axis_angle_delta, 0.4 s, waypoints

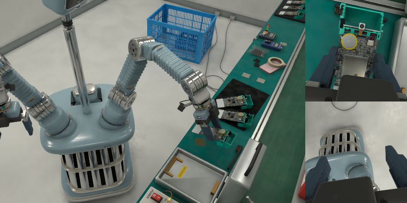R 425 -202 170, 0 0 -100, 0 -100 0, 94. L 500 509 94, 34 35 -87, 71 -70 0, 59. Camera 1104 127 894, -70 16 -69, 21 98 1

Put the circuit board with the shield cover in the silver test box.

right position: 0.0 0.0 0.0; rotation: 0.93 -0.35 0.05 0.1
left position: 9.6 -10.8 -0.7; rotation: -0.01 0.26 -0.97 0.9; gripper: 4.9
